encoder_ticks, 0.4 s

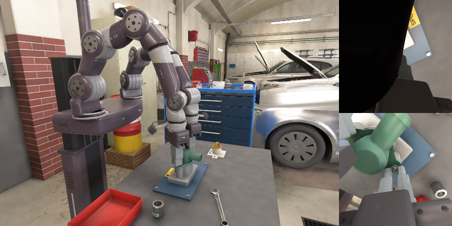R joints -1 24 33 103 0 19 -40, 400 -186 96, 0 0 -100, 66 -75 0, 12. L joints -36 41 28 74 0 38 -103, 431 -82 95, 0 0 -100, -66 75 0, 12. Torso joints 792. Base. Camera 545 -829 433, -25 94 -23, 97 25 -2
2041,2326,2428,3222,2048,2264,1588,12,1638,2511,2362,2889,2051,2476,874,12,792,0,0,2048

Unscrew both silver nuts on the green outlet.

2047,2339,2421,3202,2048,2276,968,0,1633,2491,2374,2912,2046,2461,1501,0,792,0,0,2048
